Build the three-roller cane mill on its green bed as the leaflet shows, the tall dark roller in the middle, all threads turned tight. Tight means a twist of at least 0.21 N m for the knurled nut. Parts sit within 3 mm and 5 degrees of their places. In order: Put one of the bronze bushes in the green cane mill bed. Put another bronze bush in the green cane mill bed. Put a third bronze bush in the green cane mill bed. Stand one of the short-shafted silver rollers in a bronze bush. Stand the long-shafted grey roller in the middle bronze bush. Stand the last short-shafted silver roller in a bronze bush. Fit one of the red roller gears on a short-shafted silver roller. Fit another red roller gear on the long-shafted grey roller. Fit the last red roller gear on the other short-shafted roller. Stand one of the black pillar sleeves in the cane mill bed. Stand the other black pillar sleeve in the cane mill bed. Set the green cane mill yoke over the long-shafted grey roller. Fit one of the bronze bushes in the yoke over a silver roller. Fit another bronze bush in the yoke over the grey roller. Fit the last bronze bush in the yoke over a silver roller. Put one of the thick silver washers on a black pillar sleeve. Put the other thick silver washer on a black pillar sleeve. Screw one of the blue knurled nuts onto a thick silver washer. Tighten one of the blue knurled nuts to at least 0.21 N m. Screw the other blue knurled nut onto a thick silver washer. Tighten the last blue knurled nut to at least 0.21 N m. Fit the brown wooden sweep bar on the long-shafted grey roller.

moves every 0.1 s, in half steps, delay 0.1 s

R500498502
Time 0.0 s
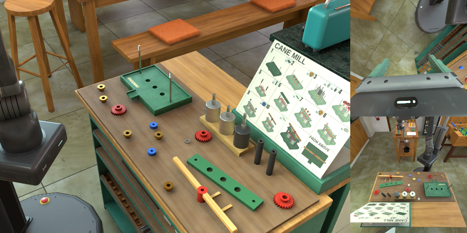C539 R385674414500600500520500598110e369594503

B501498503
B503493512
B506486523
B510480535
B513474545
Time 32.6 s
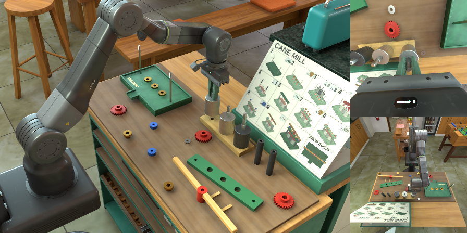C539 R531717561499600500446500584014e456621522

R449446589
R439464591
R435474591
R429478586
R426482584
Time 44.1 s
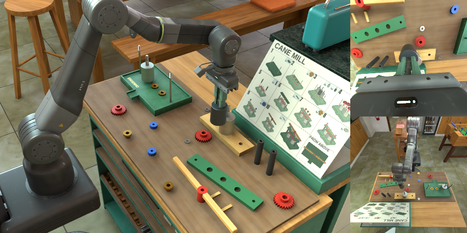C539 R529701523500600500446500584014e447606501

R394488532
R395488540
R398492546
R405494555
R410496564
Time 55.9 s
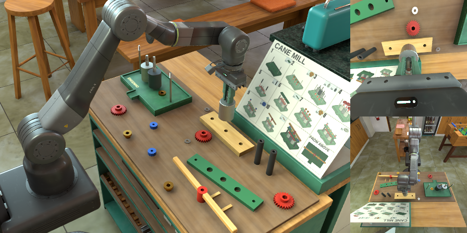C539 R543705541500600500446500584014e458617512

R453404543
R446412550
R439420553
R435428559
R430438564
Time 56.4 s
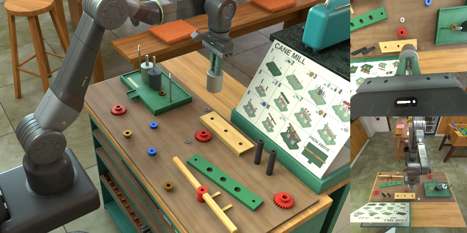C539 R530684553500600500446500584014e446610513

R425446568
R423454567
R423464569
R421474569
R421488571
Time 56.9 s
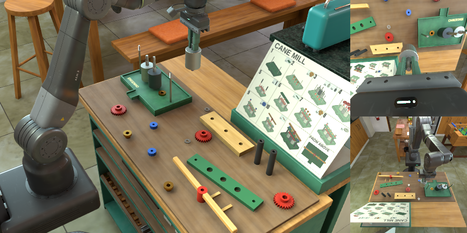C539 R510674572500600500446500584014e434606517

R421498569
R423516567
R428532562
R440556551
R455574539
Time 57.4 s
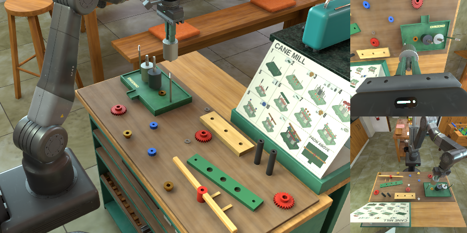C539 R490680591500600500446500584014e427607524

R474588519
R489592505
R496592498
R498584496
R498566496
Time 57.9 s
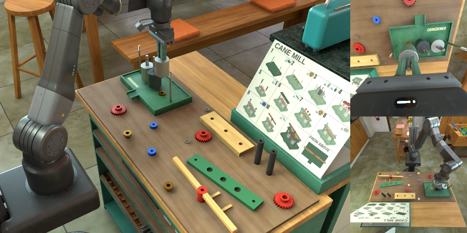C539 R485706595500600500446500584014e429611531

R501544494
R501518494
hold
R498490498
hold
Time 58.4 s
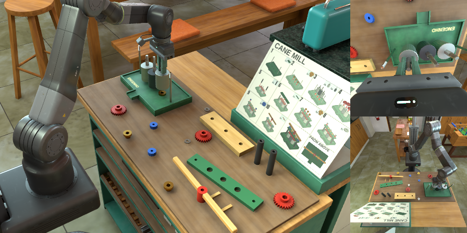C539 R485716595500600500446500584014e431613533

hold
hold
R501490494
hold
hold
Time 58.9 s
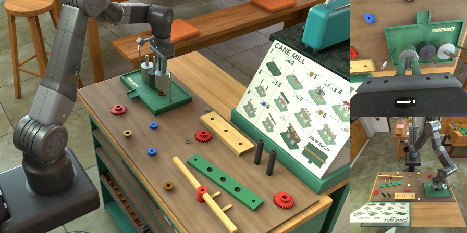C539 R485716595500600500446500584014e431613533

hold
R498500500
R496510502
R496514500
R498508498
R500508496
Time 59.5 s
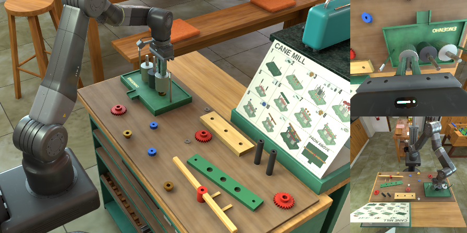C539 R485721595500600500446500584014e431615535

R500510496
R498508498
R498502498
hold
hold
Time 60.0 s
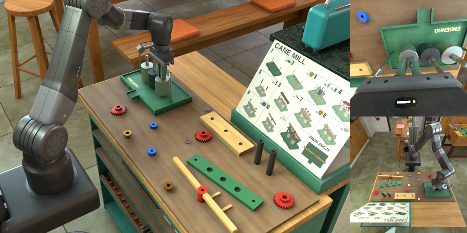C539 R485724596500600500446500584014e432616536

R500500496500500500514
hold
hold
R498500498
hold
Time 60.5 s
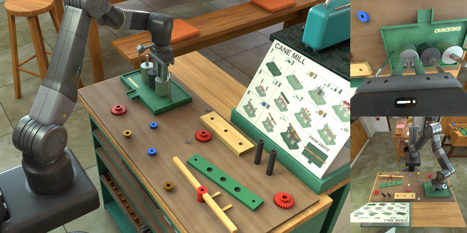C539 R485724595500600500446500584028e432616537

hold
hold
R500478496
R500454496
R498428498
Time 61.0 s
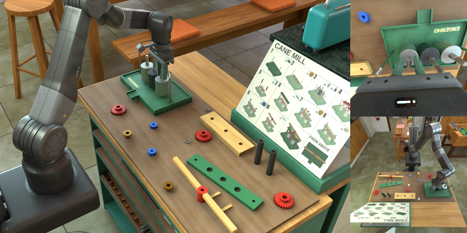C539 R485720595500600500446500584028e431615535

R493420495500500500518
R464440480
R434472464
R415504454
R409526453
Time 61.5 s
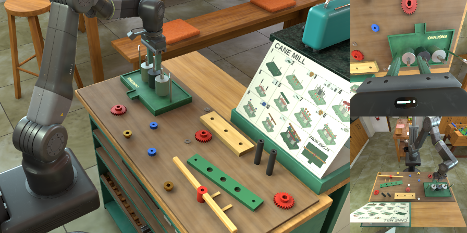C539 R473709589501600500446500584046e422606525

R411540453
R415544454
R417550454
R421558456
R432562464
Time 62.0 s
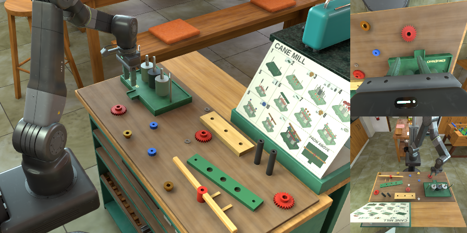C539 R450722578501600500446500584046e413601520

R443564469
R462560479
R481548488
R493526495
hold
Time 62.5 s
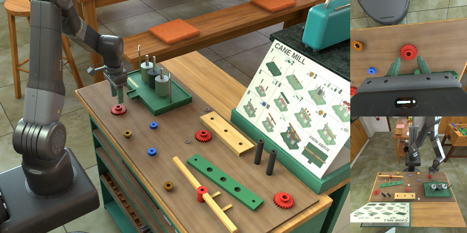C539 R441736573500600500446500584046e411604525

hold
hold
R502526498
R502552496
R500552496
R500534498
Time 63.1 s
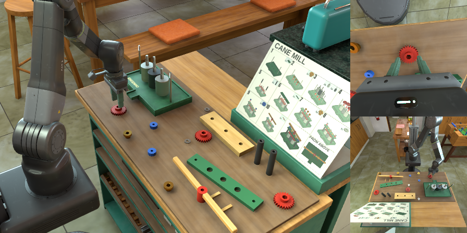C539 R442743573500600500446500584046e413608532

R500516498
hold
hold
R498496498500500500460
R498498498500500500460
R500498498502500500460
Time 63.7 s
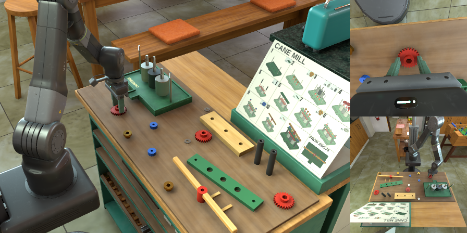C539 R442746573500600500446500584045e414609533

R500498498502500500464
R500498498500500500500
hold
hold
hold
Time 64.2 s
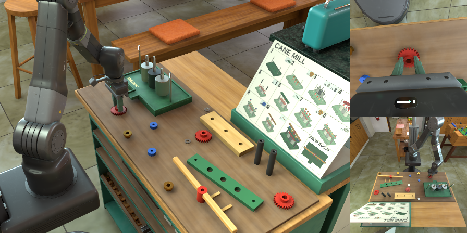C539 R442746573500600500446500584027e414609533

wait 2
R500476500500502500500
R500452504500506500500
R500428518502510500500
R500416534502514500500
R502412553500516500500
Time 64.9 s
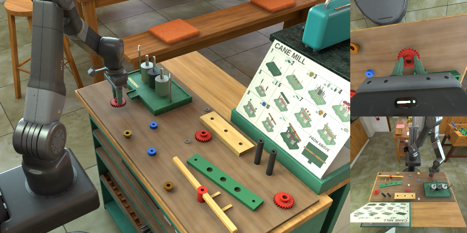C539 R442730579500600501453500588027e411604525

R506414567500518500500
R513420578500518500500
R521428581500518500500
R532436582500518500500
R543440582500518500500
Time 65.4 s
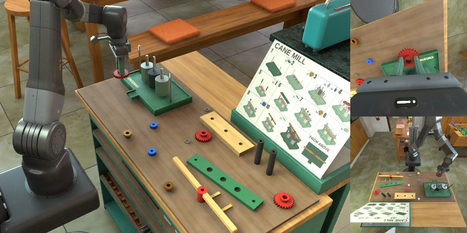C539 R446713598500600500467500594027e411605528

R555448579500518500500
R566456574502518500500
R573470567502516500500
R574486555502514498500
R558508537500512498500
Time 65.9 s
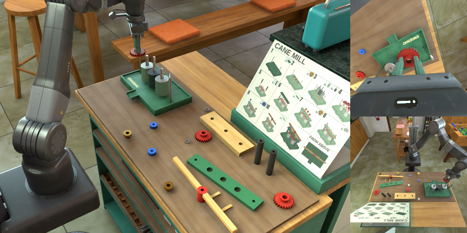C539 R464703618500600500482500598027e420615541

R536522520500510500500
R515518508
R504504498502502498500
hold
hold
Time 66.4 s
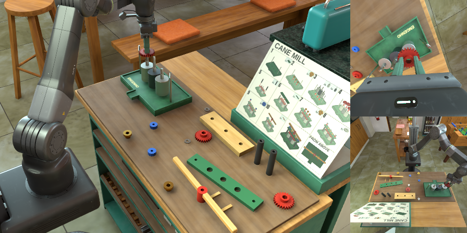C539 R469707621501600500487500599027e423619545

R498504498
R498514500
R498534498
R500548498
R500542496
